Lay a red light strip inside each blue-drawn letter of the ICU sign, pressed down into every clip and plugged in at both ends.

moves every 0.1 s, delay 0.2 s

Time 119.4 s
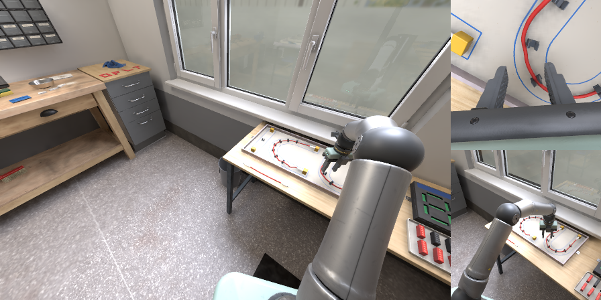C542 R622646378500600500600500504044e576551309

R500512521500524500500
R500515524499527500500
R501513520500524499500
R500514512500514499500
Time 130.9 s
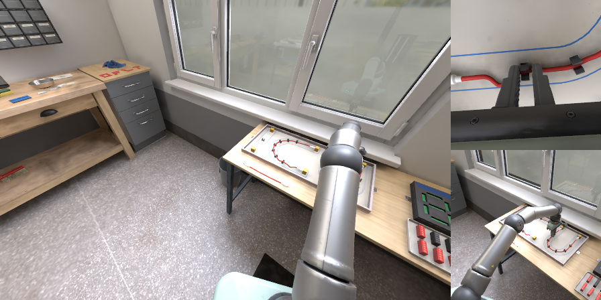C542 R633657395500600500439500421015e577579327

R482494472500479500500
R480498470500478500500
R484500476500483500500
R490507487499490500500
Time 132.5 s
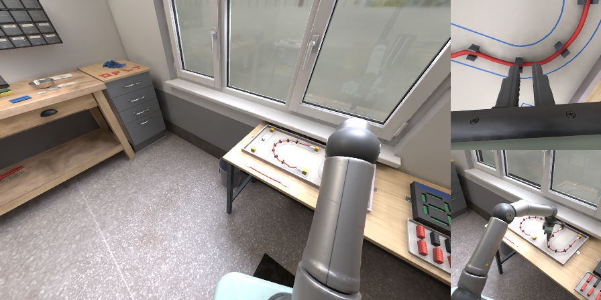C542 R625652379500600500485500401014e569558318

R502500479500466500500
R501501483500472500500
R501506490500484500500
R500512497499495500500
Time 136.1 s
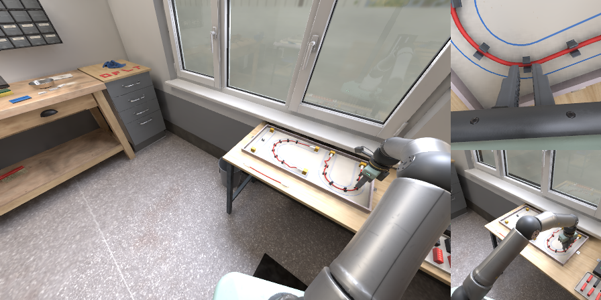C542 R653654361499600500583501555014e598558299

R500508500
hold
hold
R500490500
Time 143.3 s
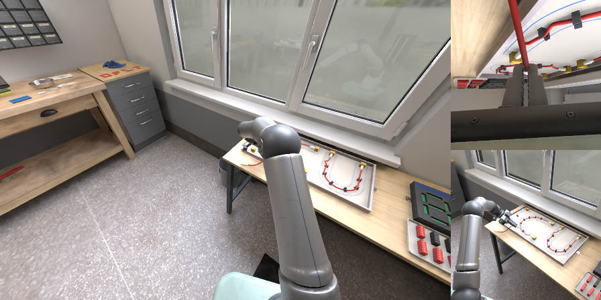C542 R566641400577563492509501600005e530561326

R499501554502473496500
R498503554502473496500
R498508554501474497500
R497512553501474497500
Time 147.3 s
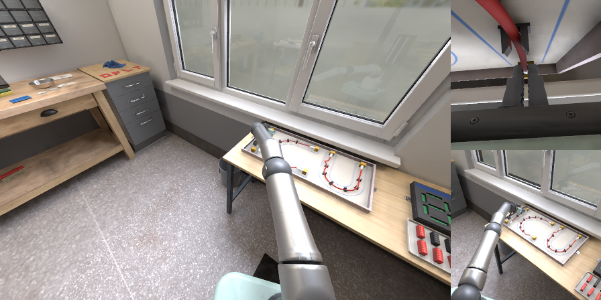C542 R571655469551555566421500562005e543605342

hold
R499498499
R498490495
R497481489501502502509
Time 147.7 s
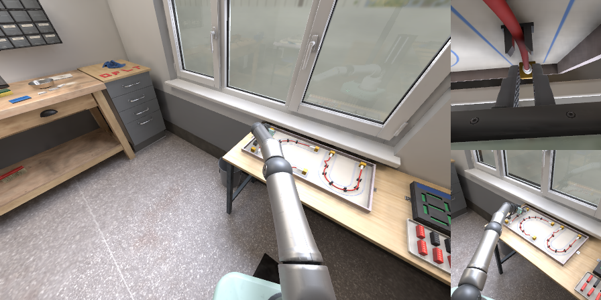C542 R571655469551556565421500562015e543605342

R495477485504509512500
R492479483508516523500
R490484481511523531500
R488490480511527534500
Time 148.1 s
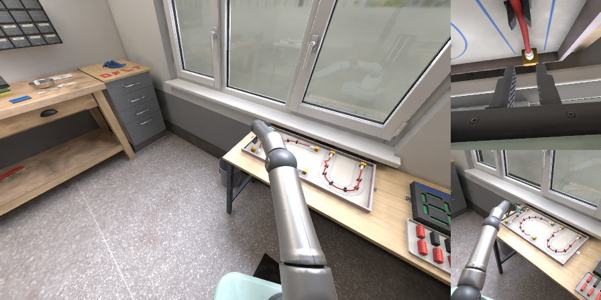C542 R570648465551558564425492566024e543592340

R487496479510530535500
R488499479510532534500e509483492
R488501479509533533500e508485494
R488502479507535532500
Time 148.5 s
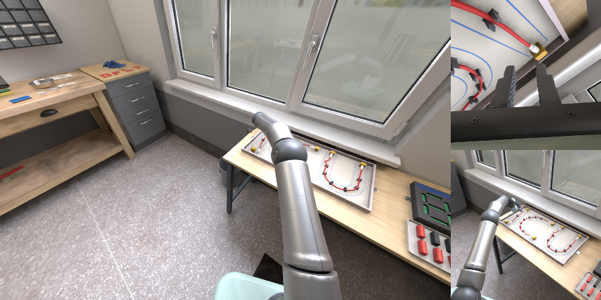C542 R565643456543571556471452583024e545579335

R488501479506536531500
R489502480505537529500
R488501479503538527500
R487501479502539527500
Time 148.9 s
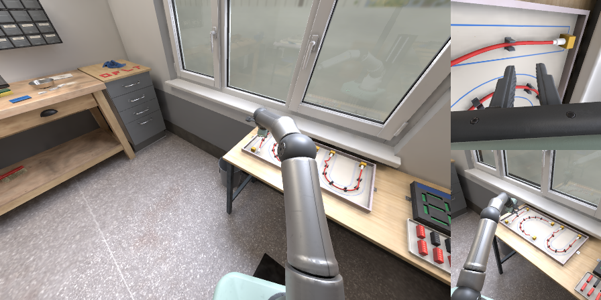C542 R559643447532583546541444572024e547572332

R488501479501540525500
R488502479499541524500
R487502479498541522500
R489503479497540519500
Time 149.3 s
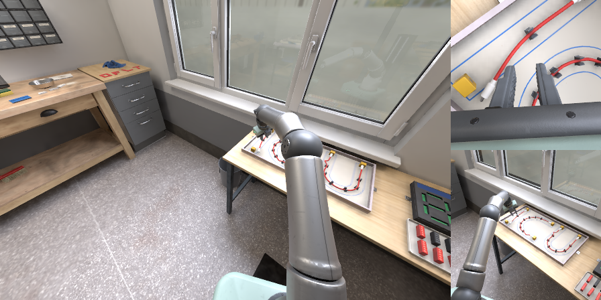C542 R554644437520592534591470528024e548568330

R488509481497529514500
R490513483498516508500
R495510489499508503500
hold
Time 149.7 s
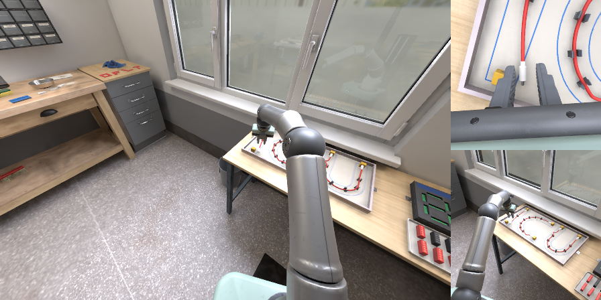C542 R549646428509597523597497474024e547565328

hold
hold
R501506501503499505491
R501511502506498510500
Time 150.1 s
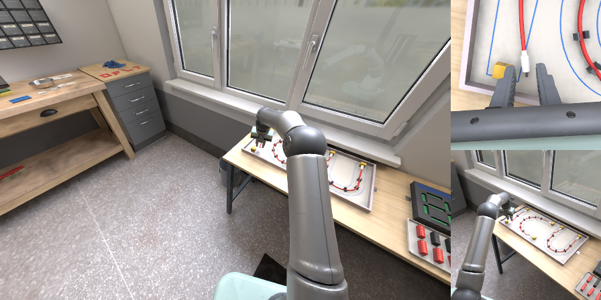C542 R547649426508597521594500467024e547563327

R502511501506498511500
R501509501505499509500
R500513503
R498517505
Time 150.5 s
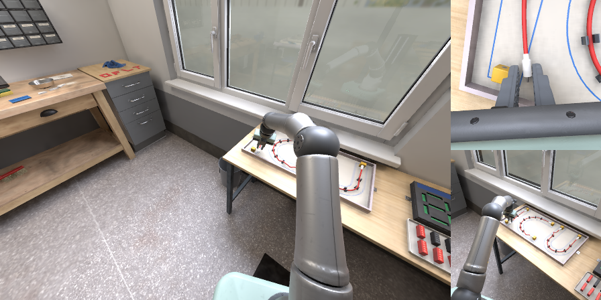C542 R548653426495596528594514470015e553562326

R499512504
R501504501
R500500500
R500500500500500501485
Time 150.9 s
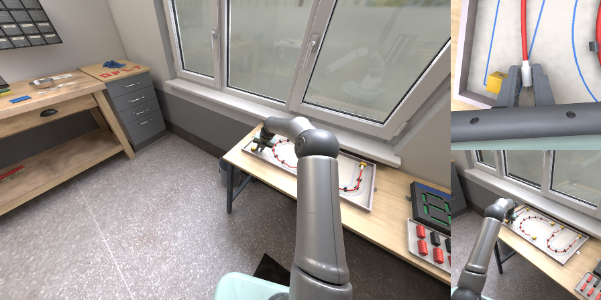C542 R548658428492595530594517470015e555565327

hold
R500500500500500500500
hold
hold
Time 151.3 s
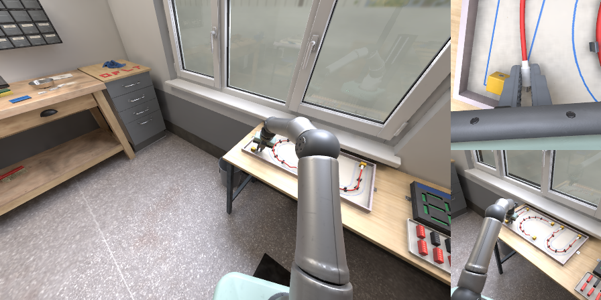C542 R547658428492595530594518470010e556566327

hold
R500497500
R500495501500501499500
R499493506497506498500
R498493511495512496500
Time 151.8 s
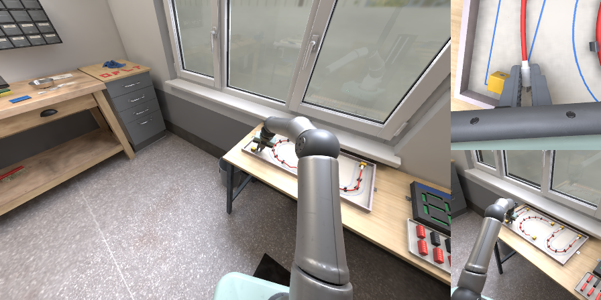C542 R547657428492595530594517470010e556565327

R497493513495515494500
R497492513495515493500
R497492514495515493500
R497494512496513494500
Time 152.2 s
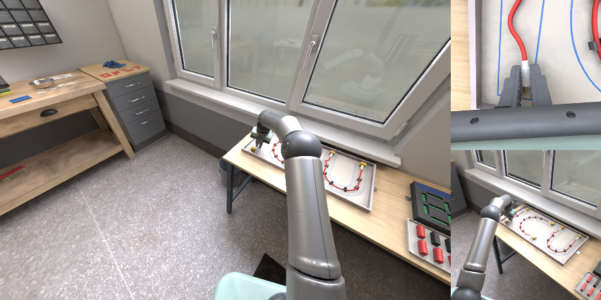C542 R547654432503597523587509452010e548570331

R497502506498508496500
R499509501
R500512500
R500512500
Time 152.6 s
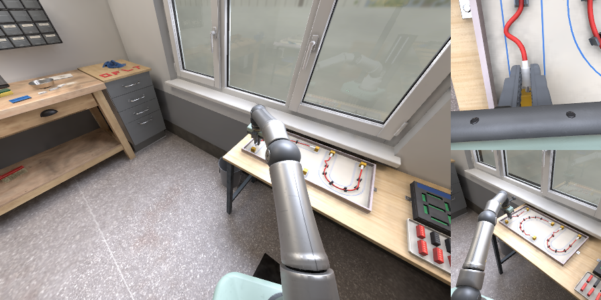C542 R545653436514598517579500439010e540581336

hold
R500502499
hold
hold
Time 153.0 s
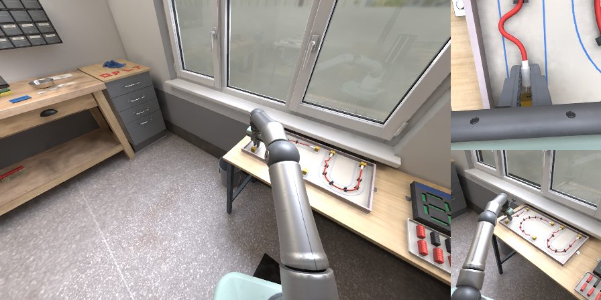C542 R545657436514598517579500439010e540583337

R500500500502500499500
R500499500503500498500
R500499499503500498500
R499500499502500498500
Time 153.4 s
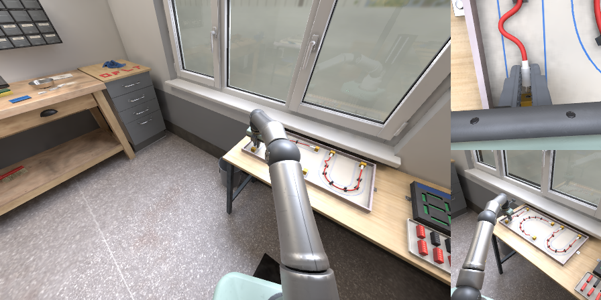C542 R545657436515597519579500439010e540581336

R498499498
R497500496
R496501495
R495500494
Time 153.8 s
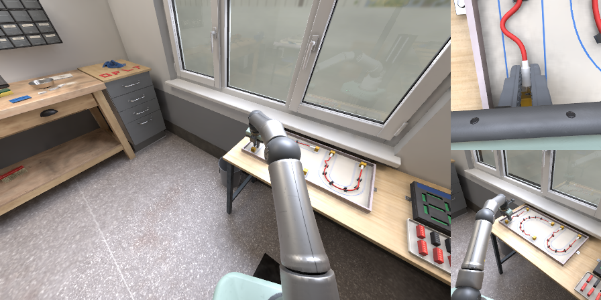C542 R545656435517596522579500439010e539577335

R494500492499500501500
R492501490498500502500
R493501491
hold
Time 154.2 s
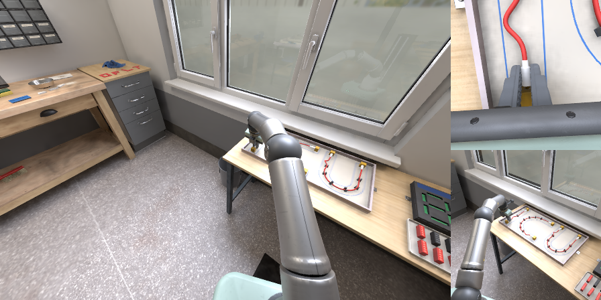C543 R543656433517596523579501439010e538574333

R496501494497500501500
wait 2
R498501497498500500500
R500501500499500500510
hold
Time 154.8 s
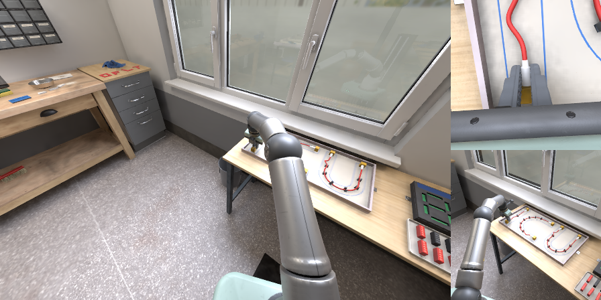C542 R543656432517596522579501439010e537573333

R500500500
hold
R500498500
R500489500e504496498
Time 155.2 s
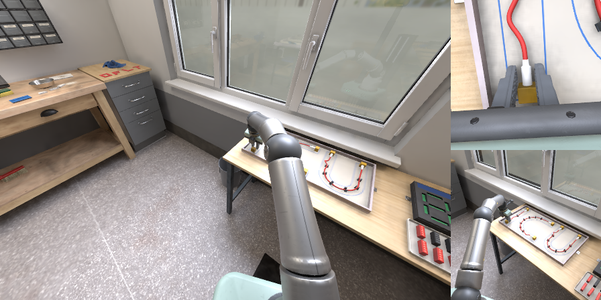C542 R543656433517596522579500439020e537574333

R501478501500497500504
R505478506500484499500
R509485511499470498500
R513490515500461498500
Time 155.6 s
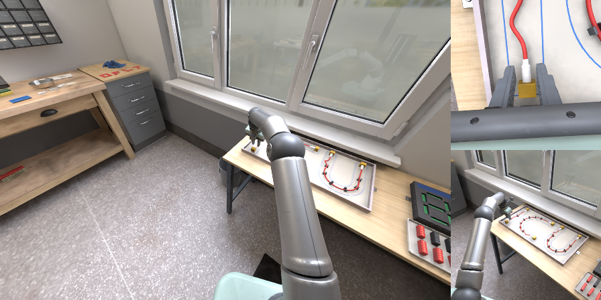C542 R543650433516596523582500443024e539572333

R513494517501455497500
R513497517503452495500
R513498516505453494500
R513499516507453494500
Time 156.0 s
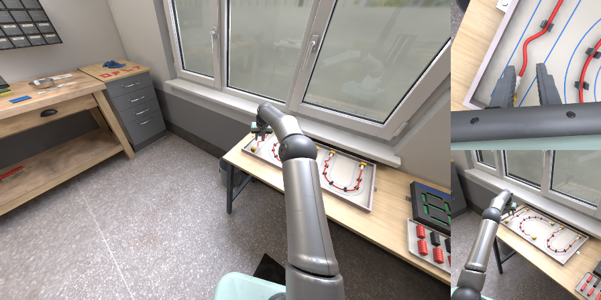C542 R549646440504596529600496502024e548575333

R512501517508455493500
R513505517507466494500
R513508516505478496500
R509507510503490498500
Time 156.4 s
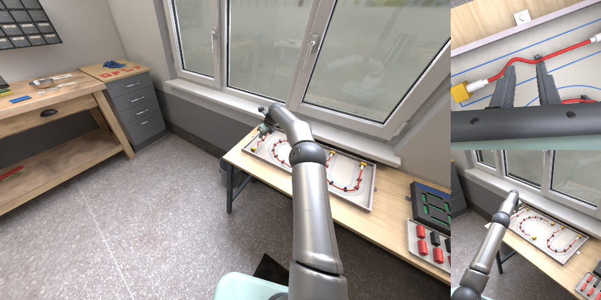C542 R554646447490592537576483563024e558582335

hold
hold
R500500501500500500500
hold
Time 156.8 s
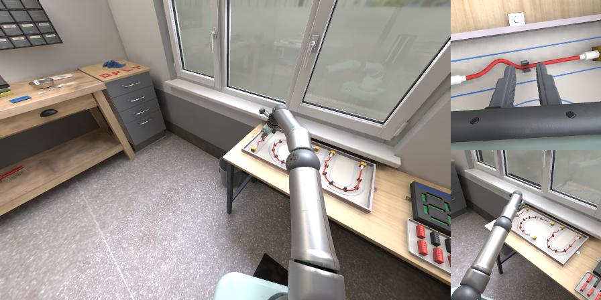C542 R557648450487591538566479572024e559592338

hold
R500505500500500498493
R501511501500500496500
R501513502500501496500
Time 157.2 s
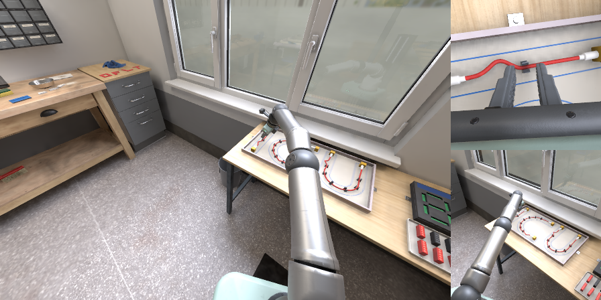C542 R557649451488592538566479572022e559593338

R502513503500501496500
R502513502499501496500
R502512502499501496500
R501506501
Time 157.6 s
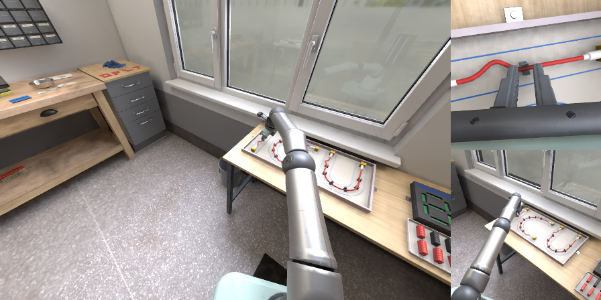C542 R558654452494592538565475572017e557595339

hold
hold
R500501500
hold
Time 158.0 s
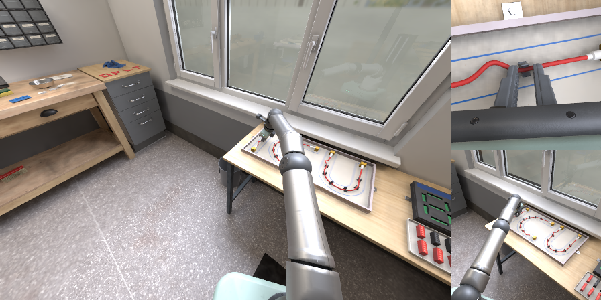C542 R558657452497593538565473571017e555598340

hold
R498491498500500500507
R497482496
R497480496
R497486497
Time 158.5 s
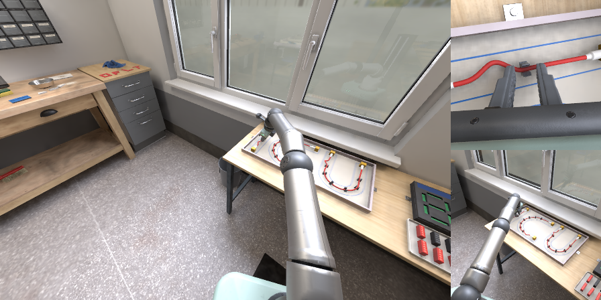C542 R558654451497593538565473571024e556596339

R498492498
hold
hold
R503482493500500500516
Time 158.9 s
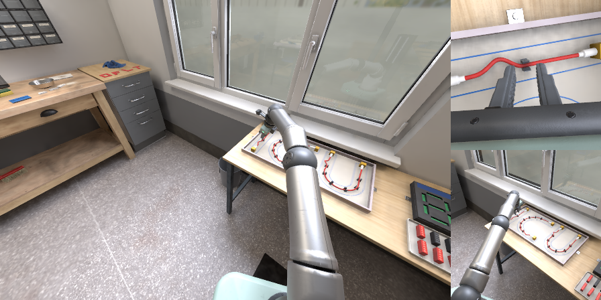C542 R557649450497593538565473571024e556590338

R506464484500501500540
R512457472499504501540
R515464462497507503540
R521471451496510504530e523445461
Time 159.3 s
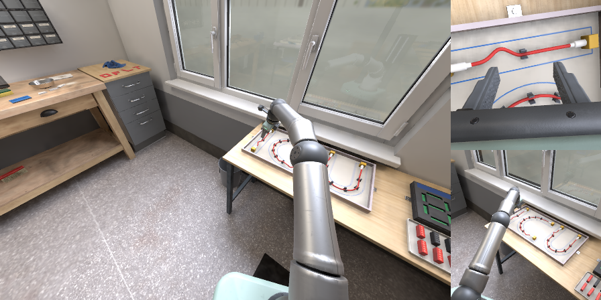C542 R559639445497593538566473570078e558581334

R523481443495513505500
R524488439494514505500
R524489439494515505500
R525490439494516505500
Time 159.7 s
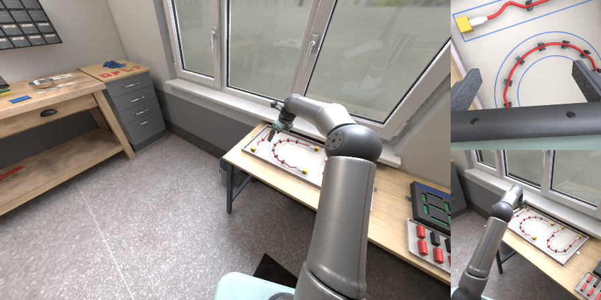C542 R568628423497594533578481559110e567556317

R525490439494516505500
R525490439495515504500
R525491439495515504500
R525490439494516504500
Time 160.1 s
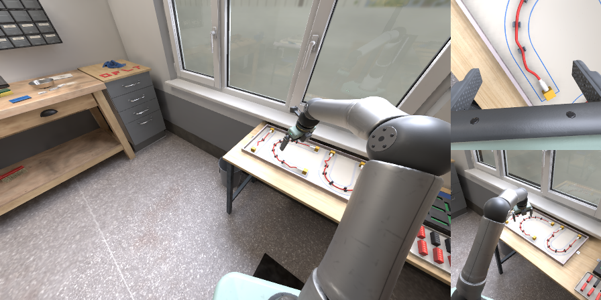C542 R579623396498596526591491540110e570539298

R525490439494516503500
R525490439494515503500
R525490439494516503500
R525490439494516503500
